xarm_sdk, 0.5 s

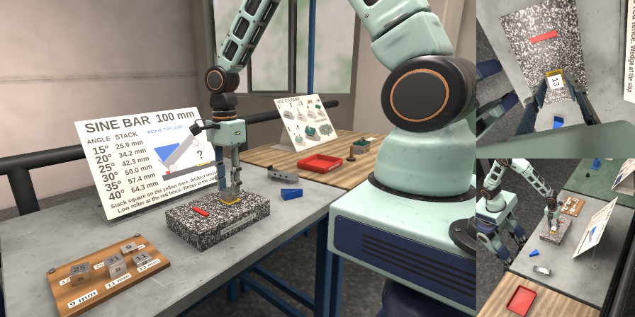R 455 54 96, 0 0 -100, 100 -2 0, 46. Base. Camera -70 495 375, 71 -65 -28, -69 -73 -5
arm.set_servo_cartesian([454.7, 53.9, 95.9, 179.8, -0.2, 89.1])
arm.set_gripper_position(284)
base.move(0.0, 0.0, 0.0)

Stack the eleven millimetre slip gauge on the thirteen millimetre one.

arm.set_servo_cartesian([447.8, 145.4, 114.0, 179.8, -0.2, 88.2])
arm.set_gripper_position(274)
base.move(-0.1, 0.1, 0.0)
